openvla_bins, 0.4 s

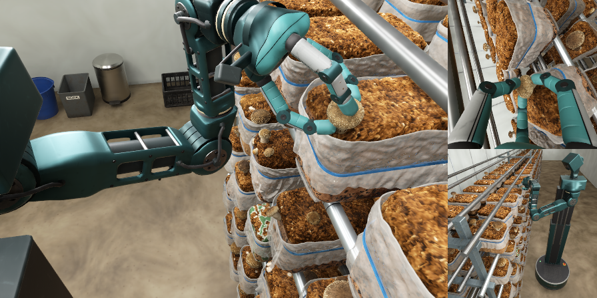R 142 -50 417, 73 68 -3, -4 9 100, 28, tips 0 -12 152, 23 13 153, -24 14 151. Camera 1788, 0 -73 -68

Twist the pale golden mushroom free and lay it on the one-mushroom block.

126 125 123 135 139 153 19 128 125 130 133 131 131 124 131 131
